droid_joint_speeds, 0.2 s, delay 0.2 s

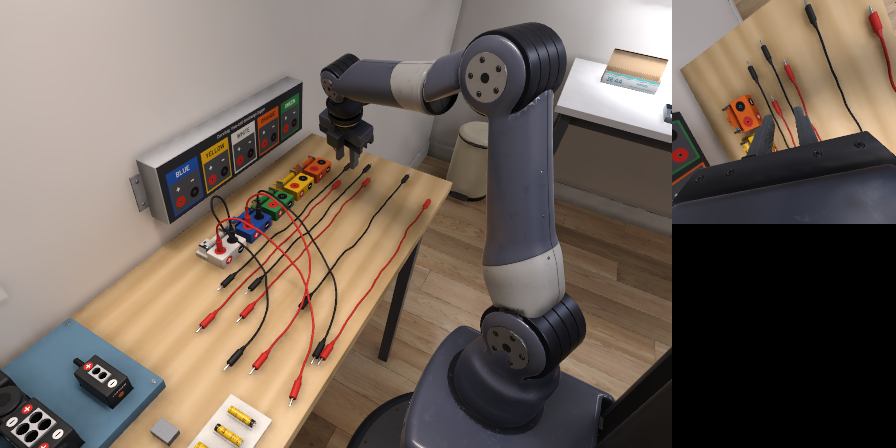R joints 23 32 75 -17 63 -97, 518 -254 102, 6 -32 -95, -98 14 -11, 30. Torso joints 361. Base. Camera 146 486 625, 35 -67 -66, -86 -51 7

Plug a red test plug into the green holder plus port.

[0.01, 0.06, 0.27, -0.80, -0.32, 0.29, 0.72, 0.000, 0.000, 0.000, 0.00]
